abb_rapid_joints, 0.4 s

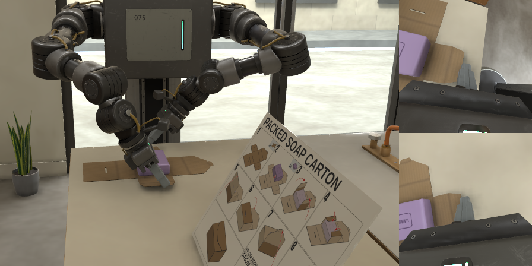R joints 83 13 -93 55 -60 21 -136, 650 -47 24, -1 55 -84, 100 3 1, 0. L joints 84 17 -112 126 -28 -26 -88, 349 -59 23, 1 -67 -74, -100 -3 1, 0. Torso joints 626. Base. Camera 1811 -188 550, -93 18 -32, 19 98 2
T_ROB_R: MoveAbsJ [82.7,13.1,-92.5,55.1,-60.0,21.1,-136.4], vmax, fine, tool0;
T_ROB_R: g_MoveTo 0.0;
T_ROB_L: MoveAbsJ [84.3,16.9,-112.5,125.8,-28.1,-25.7,-88.5], vmax, fine, tool0;
T_ROB_L: g_MoveTo 0.0;
Set_torso [625.9];
Set_base [0.0,0.0,0.0];

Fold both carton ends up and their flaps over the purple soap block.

T_ROB_R: MoveAbsJ [83.5,14.0,-91.7,57.5,-61.1,20.8,-135.0], vmax, fine, tool0;
T_ROB_L: MoveAbsJ [86.3,17.0,-111.5,126.4,-29.2,-24.9,-86.4], vmax, fine, tool0;
T_ROB_L: g_MoveTo 0.4;
